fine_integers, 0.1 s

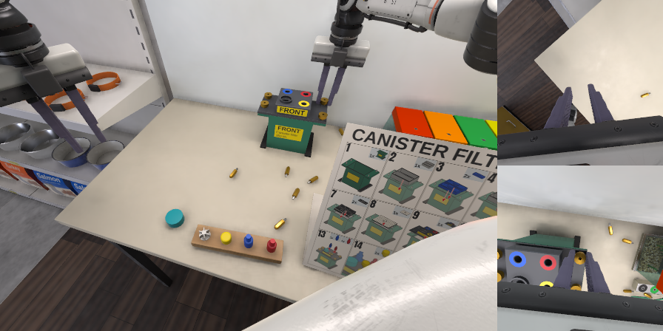R 587 -471 156, 3 -2 -100, -64 -77 0, 22. L 574 148 216, 0 0 -100, 36 -93 0, 34. Base. Head -23 49. Camera 141 -31 511, 61 -26 -75, -39 -92 0
58705,-47088,15553,29408,-10700,525,2224,57419,14758,21553,-30852,-5737,-12,3423,0,0,0,-3986,8489

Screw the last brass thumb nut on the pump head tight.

58808,-46961,15615,29405,-10727,466,13,57474,14818,21495,-30860,-5738,-3,3423,-10,8,7,-3982,8488
